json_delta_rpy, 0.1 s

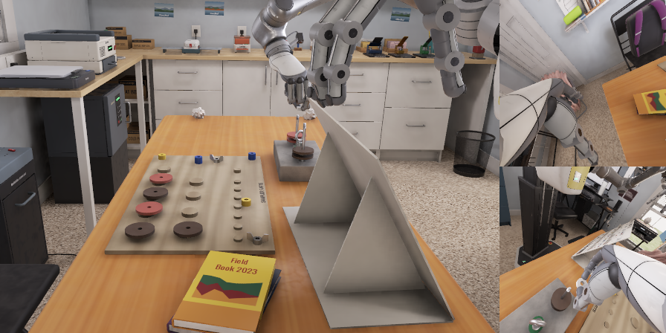R 400 -465 189, -16 -1 -99, -9 100 0, 7, tips 17 35 122, 18 68 123, 7 48 70, -11 46 62. L 638 284 388, 0 0 -100, -100 0 0, 104, tips 9 10 133, 25 -112 135, 6 -113 135, -11 -113 131. Base. Camera 864 626 453, -27 -90 -34, -96 28 2

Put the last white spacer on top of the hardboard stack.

{"right": {"position": {"x": -4.2, "y": -0.2, "z": -5.0}, "grip": 0.00}}
